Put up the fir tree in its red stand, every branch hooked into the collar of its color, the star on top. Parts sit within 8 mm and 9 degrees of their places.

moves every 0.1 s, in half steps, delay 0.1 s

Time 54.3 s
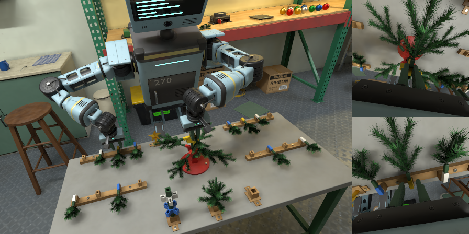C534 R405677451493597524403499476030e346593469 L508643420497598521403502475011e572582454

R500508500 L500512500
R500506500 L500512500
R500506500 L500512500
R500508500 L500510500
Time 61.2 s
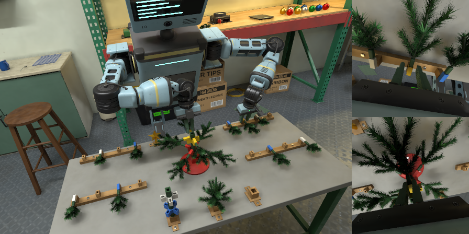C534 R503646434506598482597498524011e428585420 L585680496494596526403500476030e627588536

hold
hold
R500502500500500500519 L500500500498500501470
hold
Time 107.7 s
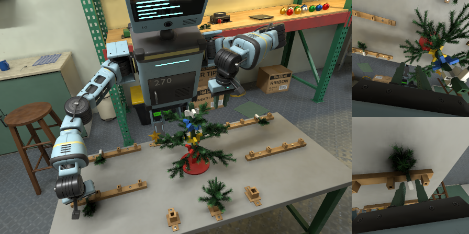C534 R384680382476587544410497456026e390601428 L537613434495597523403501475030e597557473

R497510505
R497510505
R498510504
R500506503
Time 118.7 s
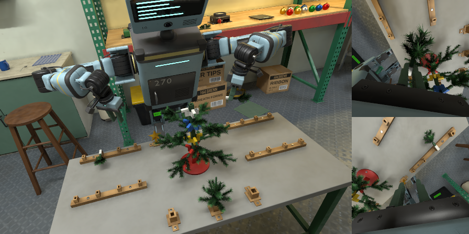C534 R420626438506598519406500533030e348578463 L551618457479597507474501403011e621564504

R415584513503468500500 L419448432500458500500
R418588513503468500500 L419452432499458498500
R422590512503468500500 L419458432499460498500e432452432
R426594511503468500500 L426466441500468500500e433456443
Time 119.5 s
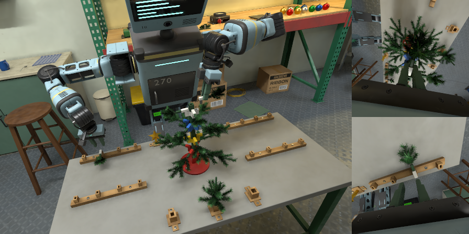C534 R385666445496597525401500485030e340583483 L519602431480598497524502403011e595547476

R491530502500490500500 L499504498498500501500
R497514500500496500500 L501500502
hold
hold
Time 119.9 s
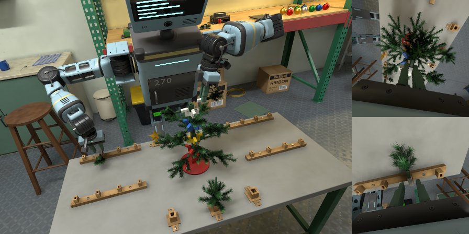C534 R382674445494597525403500476030e341584482 L518603430479598496525502403011e594548475

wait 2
R500502500 L499500498
R500504500 L495502497
R500506500 L490506498502500499500
R500508500 L490506498
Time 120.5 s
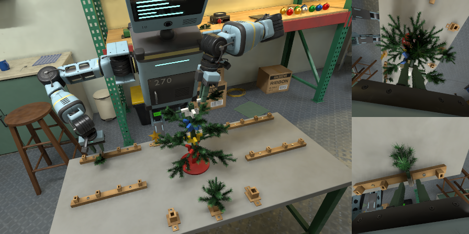C534 R382674445494597525403500476030e341584481 L517603430479598496524502403011e594548474

R500508500 L490506498
R500506503498500501500 L490506498
R500506503 L490506498
R500508500 L493506498
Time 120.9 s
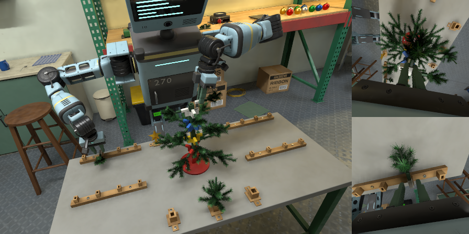C534 R382676445494597525403500476030e341584481 L515604429480598497525502403011e592548472

R500508500 L497508500
R500508500 L500510500
R500506500 L500512500
R500506500 L500512500502500499500
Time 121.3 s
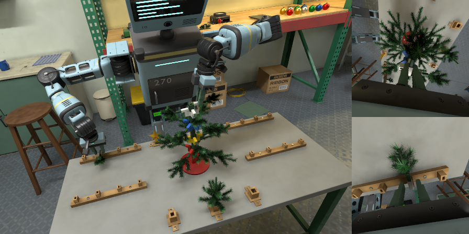C534 R382677446493597525403499476030e341585480 L514606429480598497524502403011e591549472

R500508500 L500510500
R502508499 L500510500
R502508499 L500512500
R500506500 L500512500
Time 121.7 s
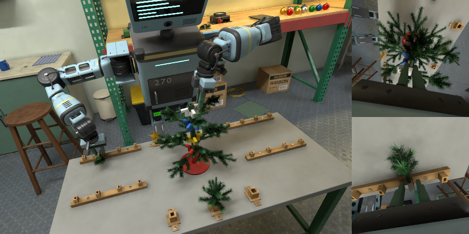C534 R382679445493597525403499476030e341585479 L514608429480598498524503403011e591550471

L500510500
L500508500
hold
hold
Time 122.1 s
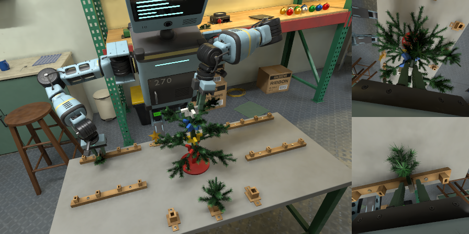C534 R382680445493597524403499476030e342585479 L514611429480598498524503403011e591551471

hold
hold
R500500500500500500470 L500500500500500500519
hold
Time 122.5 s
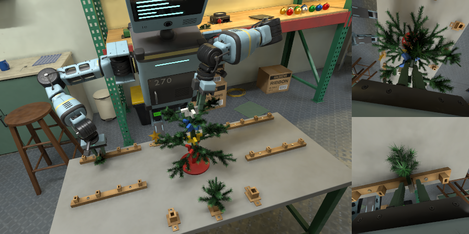C534 R382680445493597524403499476030e342585479 L514611429480598498524503403011e591551471

hold
hold
R500498500
R500492500 L501492502
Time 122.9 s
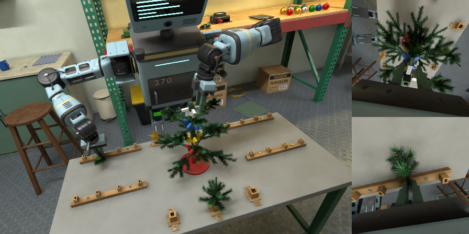C534 R382680446493597524403499476011e342585479 L514611429480598498524503403030e591551471

R500482500 L503482500
R500470500 L503472500
R502460499500496500500 L504464499500502500496e496480508
R505450496500484500500 L508462494502514496500
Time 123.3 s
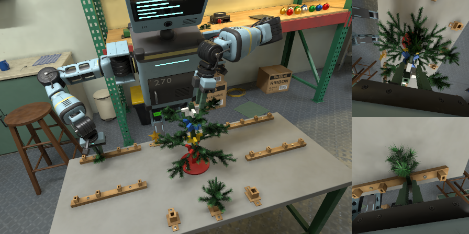C534 R382676445493597524403499476011e341584481 L515607429480598497524502403030e591550471

R511442491500468500500 L510462481501530492500
R522428482500456500500 L517468460501548486500
R534416475500450500500 L524476441500560482500
R544412469500450500500 L526488430498562481500
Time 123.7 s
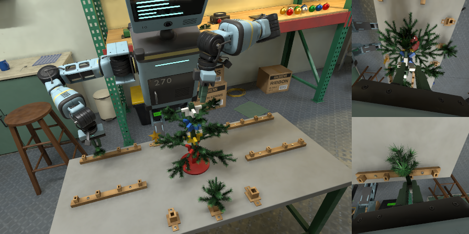C534 R385663443488597522410499456011e341583482 L517599425486599502503502400026e587547470

R549412468500450500500 L529496425495562481500
R553414467500450500500 L529502422493562482500e457508476
R556416464500450500500e530482429 L528508420490564485500e458506477
R561420464500450500500e535470425 L528516420487564485500
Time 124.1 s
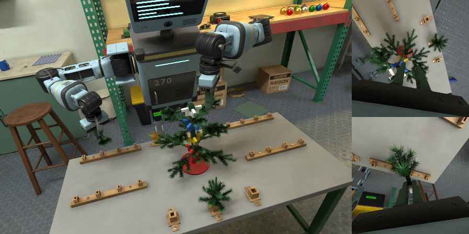C534 R395643436481597516434499425011e344582472 L523597408501600502457502410026e576549463

R562420462500450500500e541470427 L527522419486562486500
R566424464502450499500e547472428 L524528421484562487500
R569428464502450499500e550466431 L519530422481564490500
R570432466500450500500 L515540426480564491500
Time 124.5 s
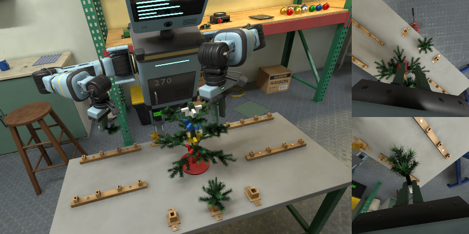C534 R409625428477597508467500406011e353576456 L529601391509599490420501440026e570553458

R573432466500448500500 L510544430481564492500
R577434468500448497500e563444451 L502546433481564495500
R578440472500448497500e562424465 L496554438479564499500
R579444474499446498500e564420474 L490562449477562501500
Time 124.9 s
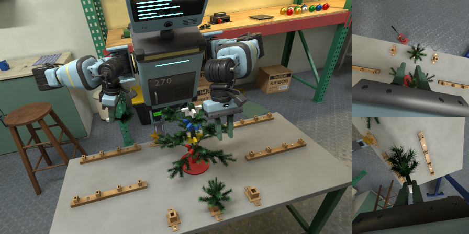C534 R426610420476597499506500400011e366566442 L531611376505596473401501484026e569561456

R582448477500444500500e565442473 L483568457478562502500
R586452482502444499500e570458472 L474572465481562505500
R587458486500444497500e567470474 L470578476482558507500
R589462492500444497500e566474477 L471572487485550507500
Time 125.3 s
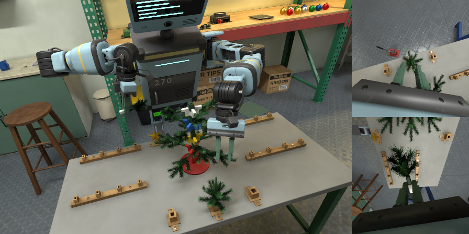C534 R444598415479597490547501412011e381552436 L527625366487591461405500531026e572573455

R590468499502442499500e565480478 L477562493488540507500
R590476506502442499500e564484481 L485546497493524504500
R591484514500442497500e561490483 L493532501497510503500
R589492523500442497500e563494485 L496514501
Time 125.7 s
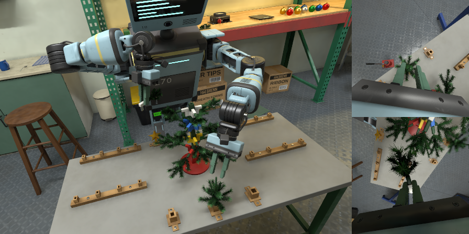C534 R464591414486597482580501440011e396547431 L522639364472587459418500558026e573584455

R588500532502442499500e564498487 L500502500500500500500
R587508540502442499500e564504487 L500500500
R583516548500444500500e564504489
R578524558500446497500e561506492
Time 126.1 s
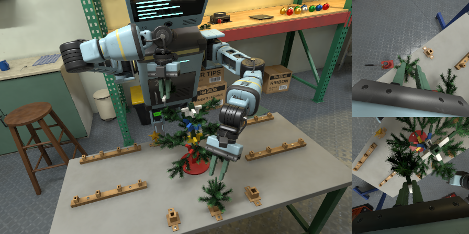C534 R484590420495598479598501481011e410547427 L521641364471587459419500559026e573586455

R570534564502450499500e558514492
R556536560502462499500e552514494
R542536551502474499500
R525530534
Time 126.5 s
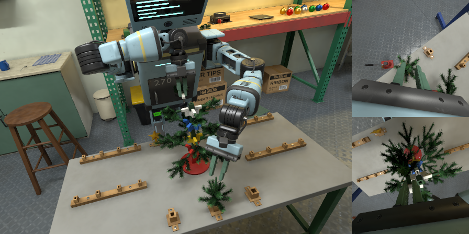C534 R500597433503598479598500518011e424549426 L521641364471587459419500559026e573585455

R512524518500496500500
R505510509
hold
R500500500
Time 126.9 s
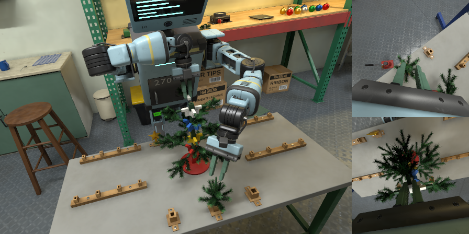C534 R504602438505598479597500524011e428551425 L521641364471587459419500559026e573585455

hold
hold
R501502494500502500500 L500504500
R501504492 L500508500
R502506490502502499500 L500512500
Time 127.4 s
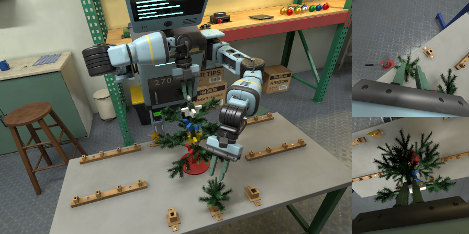C534 R504602438505598479597500523011e428551425 L521642364471587459419500559026e573585455

R502504490 L500512500
R502504490 L500512500
R501506492500502500500 L500510500
R502510496 L500510500
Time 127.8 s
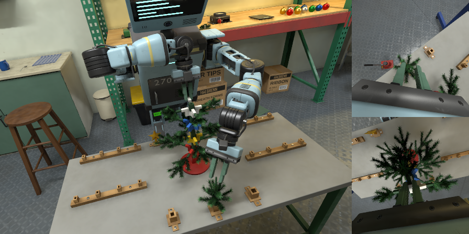C534 R504603436505598480597499522011e428552425 L521644364471587459419500559026e573587455

R502510499 L500510500
R500510500 L498510501
R498510501 L498508501
R500512500 L500508500
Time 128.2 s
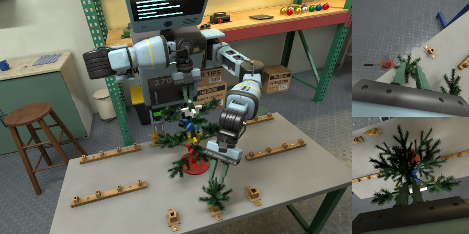C534 R504606435505598480598499522011e428553424 L521646364471587459419500559026e573588455

R500512500 L500510500
R500510500 L500510500
R500510500 L500506500
R500512500 L500502500
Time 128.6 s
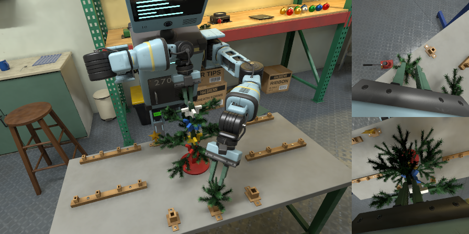C534 R504608435505598480598499522011e428555424 L521648364471587459419500559026e573589455

R500510500
hold
hold
R500500500500500500519 L500500500500500500474
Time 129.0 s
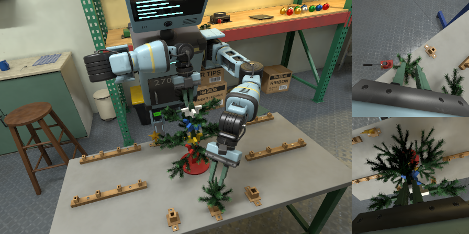C534 R504610435505598480598499522011e428556424 L521648364471587459419500559026e572590455

hold
hold
hold
R500498500
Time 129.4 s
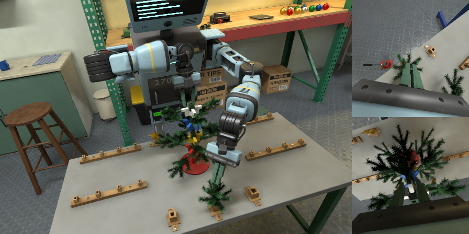C534 R504610435505598480598499522030e428556424 L521648364471587459419500559005e572590455

R500492500 L500492500
R500484503 L500482500
R498474504 L500466500
R497466505501500502504e496476508 L500452500e504470499
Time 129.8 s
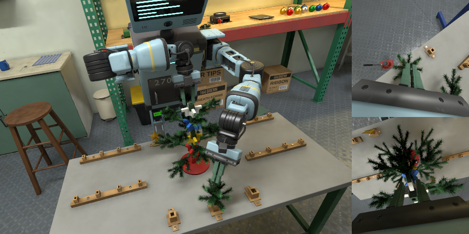C534 R504607436505598480598499522030e428555424 L521646364471587459419500559005e573589455

R480460511507510502500 L501438489e492464494
R457460517515524503500 L503426475e477464491
R427476518523536502500 L506406467e466458489
R401496518527544501500 L512388467e460448489
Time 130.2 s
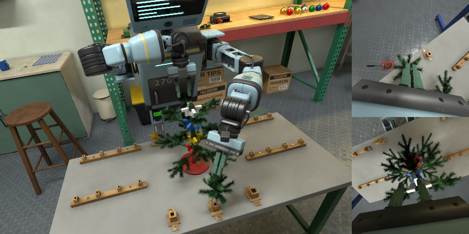C534 R498599439502599487600499509034e424550425 L522631361471587460419500559005e571582454

R393520518530546499500 L516376485e476440496
R398540514530546499500 L515374506e495440504
R407558509530544496500 L516374526e517436515
R417570506528544493500 L514378540e530434524
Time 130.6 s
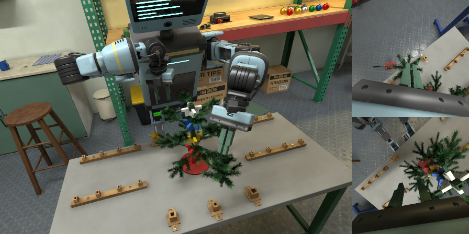C534 R475605442503600509597499474034e401557426 L525603359471587459419500559005e566569453

R424582505525542490500 L509386555e538438528
R431588507524542488500 L503390567e542444533
R440594512523542487500 L498398579e544444539
R449598516521540485500 L491406587
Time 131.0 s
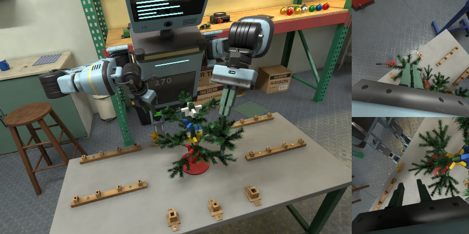C534 R459624444518595525583499444034e375572434 L527578372471586459419500558005e574556459

R455600521519538485500 L483416596
R459604526517538483500 L477428604
R465604533516540482500 L469440611e534460545
R472602541515538480500 L460456613e528462544
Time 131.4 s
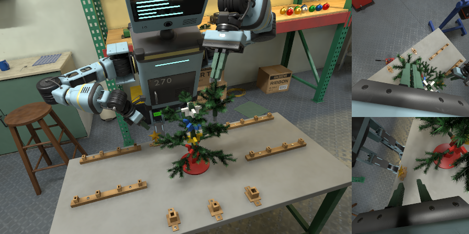C534 R449647449538587530562499422034e356586450 L523560393471586459419500558005e584545469

R481598549512538480500 L449474614e520468538
R489594556510538481500 L443492611e514474530
R499580555508534481500 L445510594e508482519
R509562549506530482500 L451524573e500488510
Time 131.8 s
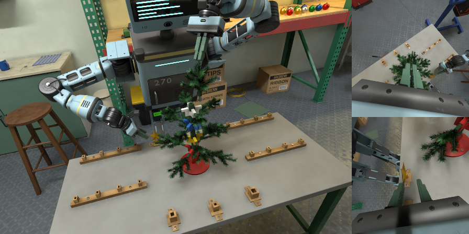C534 R445668461558578524538500407034e347591466 L512556418471586459419500558005e589538477

R517540533506522488500 L465528546
R518520516502514493500 L481524524
R512506506499506496500 L492514509
R504502502500502497500 L497506503
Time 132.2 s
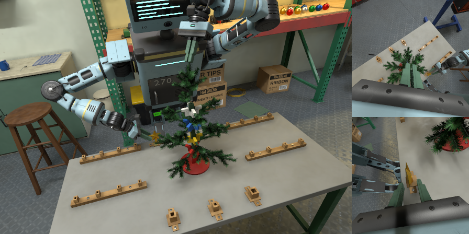C534 R448676467567572517525499403034e347595468 L506560427471587459419500559005e589536479

hold
R500500500
hold
R506500501 L502502499
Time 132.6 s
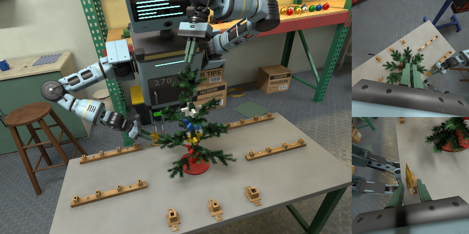C534 R448676468568571516524499403034e347595468 L505561427470587460419499559005e589537479

R508502501 L502504499
R510502502 L500506500
R511502504 L500506500
R511502504 L499504498
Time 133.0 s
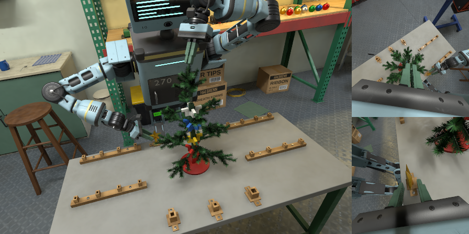C534 R450677468568571516524499403034e348597467 L506562427470587460419500559005e590537478

R511502501 L499504498
R511502501 L500506500
R510504502 L502508499
R508504504 L502508499
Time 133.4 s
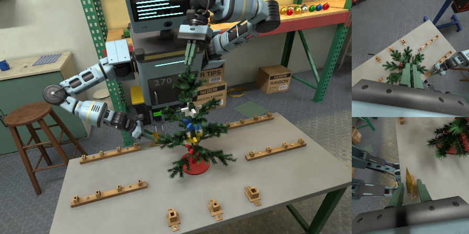C534 R453677469568571516524499403034e349599465 L505563427470587460419500559005e590538478

R508504504 L500510500
R510504502e510506487 L500512500
R508504501 L500512500
R508502501 L500510500
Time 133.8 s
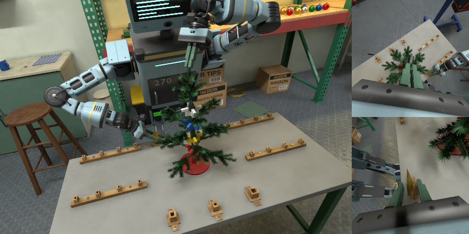C534 R455678469568571516524499403034e351600463 L506566427470587460419500559005e590539478

R508502504 L500510500
R508504504 L500512500
R508504501 L500512500
R508502501 L500510500
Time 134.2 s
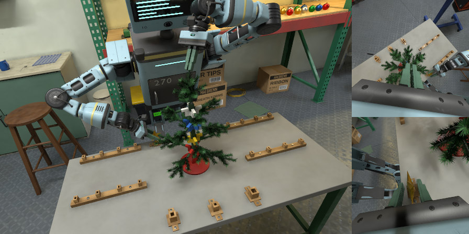C534 R456679470568571516524499403034e352602461 L505568427470587460419500559005e591540477

R507502502 L500510500
L500512500
L500508500
hold
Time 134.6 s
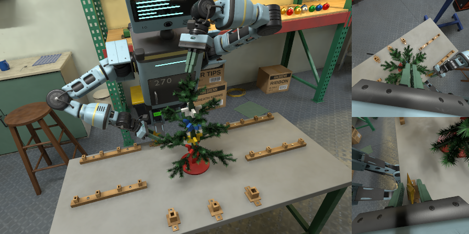C534 R458679470568571516524499403034e353603461 L506570427470587460419499559005e592541477

hold
R500500500500500500466 L500502500500500500524
hold
hold
hold
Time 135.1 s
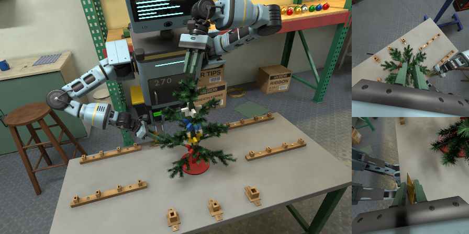C534 R458679470568571516524499403016e353603461 L506571427470587460419500559026e592541477

R500496500 L500496500
R500488500 L503490503
R500476500 L502482506
R500462500 L505472509
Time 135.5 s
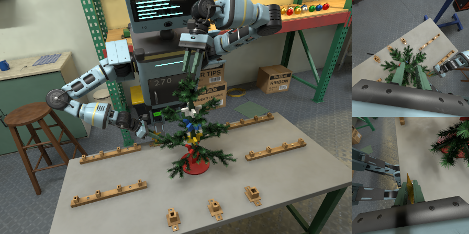C534 R458678470568571516524499403015e352603461 L506570427470587460419500559029e592541477

R495456491 L508466504500504500500e502486512
R482472463500498503500 L517464489496514501500
R470492434 L524468473494524505500
R460508416 L530482452495530507500
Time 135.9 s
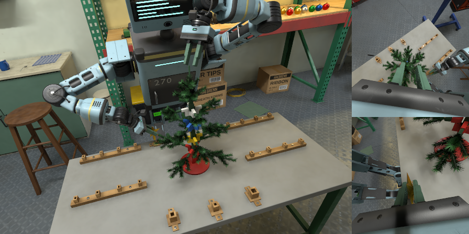C534 R456670466568572516524499403015e350597463 L508563427468586460422500563029e593539479

R455516407 L533492437495534507500
R451514398 L536498427494538508500
R443508392499500498500 L539502422492544509500e500546474
R442482395 L541506423492546512500
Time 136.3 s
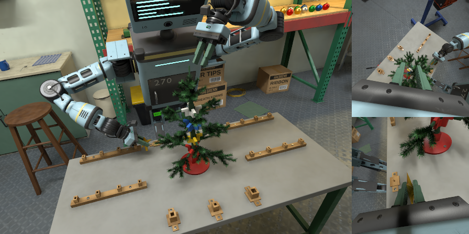C534 R446673446567572517524500403015e349593464 L515560414454582467440499580029e595549475

R448448405 L540508429492546512500
R468412436 L536508440493542511500
R493386469 L530508452496534508500
R516374497 L525506467498520504500
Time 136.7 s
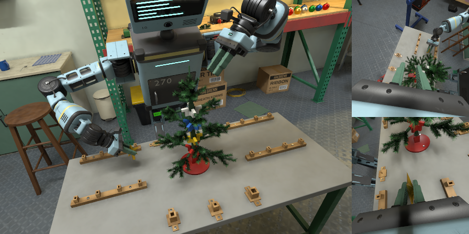C534 R435662427568572516524499403015e347590466 L524561398437576482471499596029e591557468

R531374513 L518506478
R542378520 L510506487
R547382523502500499500
R556384524
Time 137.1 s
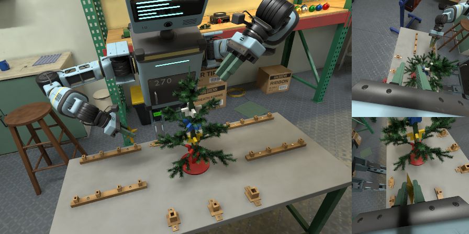C534 R441634428568572516524499403015e345584468 L528563393435574487480499598029e586559464

R560386523e520478461
R563388521e528472449
R566390518
R571392517
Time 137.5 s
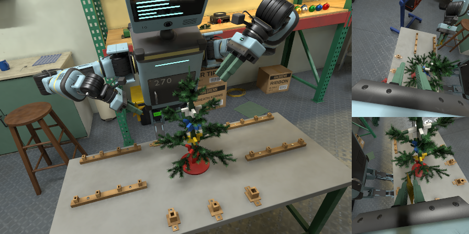C534 R454608432568571516523499403015e350580460 L527563393435575487479500598029e586559464

R575392513 L500496500498500501500
R580398510500500500500
R583400507
R587402502e584434445
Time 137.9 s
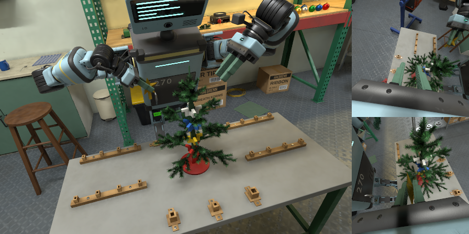C534 R470585435568571516524499403015e363571444 L528563393434574486479500598029e586559464

R590404496
R594408488
R596416481
R590428478e596448478
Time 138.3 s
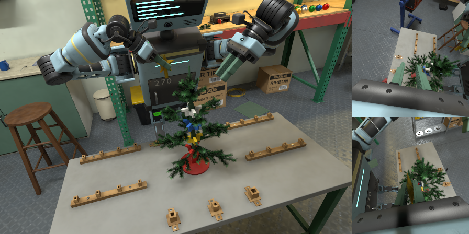C534 R490563434568572516524499403015e384556433 L528563393434574486479500598029e586559464

R579446477e582454490
R558468479
R536488484
R517498489
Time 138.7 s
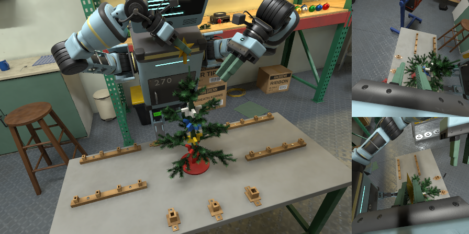C534 R507551429568572516524499403015e402547429 L528563393434574486479500598029e586559464

hold
hold
R500500500
hold
